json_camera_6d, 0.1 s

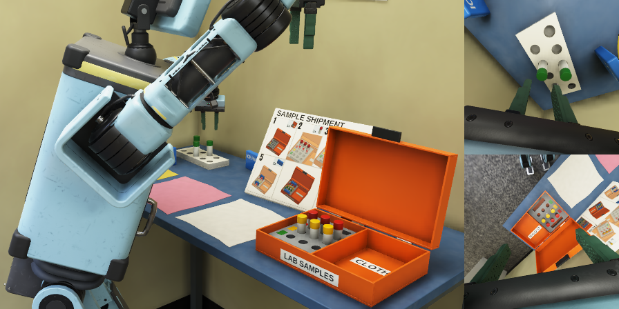R 154 -254 1233, -2 96 28, -14 -28 95, 110. L -84 -108 2097, -2 86 52, -100 -2 1, 35. Base. Camera 636, 2 -96 -28
{"right": {"position": [0.154, -0.254, 1.233], "rotation": [-0.989, 0.023, -0.144, -0.145, -0.284, 0.948], "gripper": 0.110}, "left": {"position": [-0.084, -0.108, 2.097], "rotation": [-0.019, 0.518, -0.855, -1.000, -0.025, 0.008], "gripper": 0.035}, "base": [0.000, 0.000, 0.000]}

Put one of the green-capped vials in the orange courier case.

{"right": {"position": [0.154, -0.254, 1.233], "rotation": [-0.989, 0.023, -0.144, -0.145, -0.284, 0.948], "gripper": 0.110}, "left": {"position": [-0.085, -0.096, 2.120], "rotation": [0.014, 0.518, -0.855, -1.000, -0.015, -0.026], "gripper": 0.035}, "base": [0.000, 0.000, 0.000]}
